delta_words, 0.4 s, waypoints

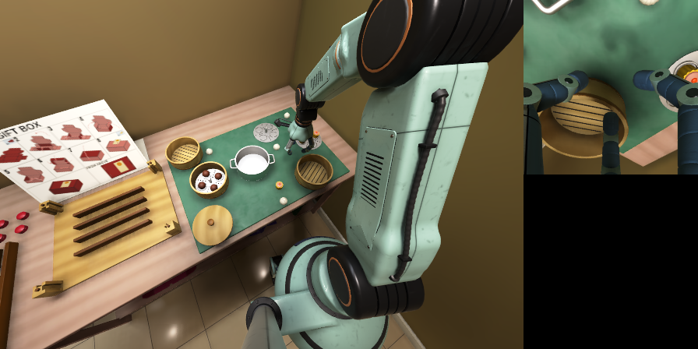R 145 594 459, 0 100 0, 75 0 66, 51, tips 0 -33 147, 29 17 147, -28 17 146. Base. Camera 705, 0 87 49, 100 0 0

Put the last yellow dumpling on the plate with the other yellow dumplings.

R left 65 down 25 near 128 cw 6 open 1t500500500i500500500m500500500 B500500500
